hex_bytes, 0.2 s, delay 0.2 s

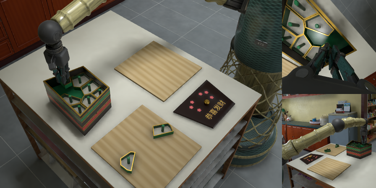R -333 887 900, 0 100 1, -95 0 32, 11. Base. Camera 1049, 0 74 67, 100 0 0

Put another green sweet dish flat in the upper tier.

7EB806881800800800FFF800800800
